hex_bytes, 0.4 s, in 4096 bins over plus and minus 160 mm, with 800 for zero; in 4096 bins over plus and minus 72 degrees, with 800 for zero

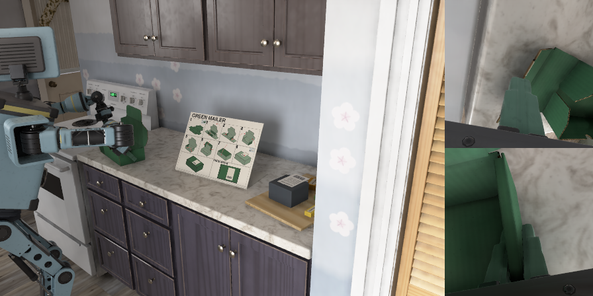R -493 739 1889, 48 80 36, 61 -1 -79, 10. L -702 681 2198, 26 92 -30, 74 -39 -55, 0. Base. Camera 765, -1 35 94, 100 3 0

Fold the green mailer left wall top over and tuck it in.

800800800800800800EE78A57509867867E281BFFF800800800
